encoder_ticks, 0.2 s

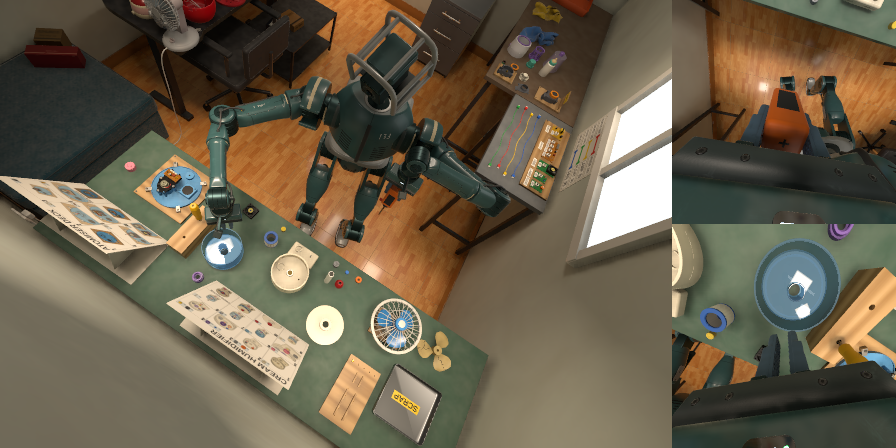R joints 85 54 -82 79 -93 93 -3, 530 -353 155, 0 1 -100, 48 -87 -1, 13. L joints 112 48 -73 131 -56 104 75, 272 160 321, 0 1 -100, -25 -97 -1, 42. Torso joints 382. Base. Camera 901 -45 1273, -42 4 -91, -29 94 18
3019,2657,1117,2952,988,3110,2010,13,3326,2595,1216,3539,1411,3234,2903,42,382,0,0,2048

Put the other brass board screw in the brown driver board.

3019,2652,1116,2947,987,3111,2009,13,3323,2598,1216,3536,1409,3235,2897,32,382,6,2,2059
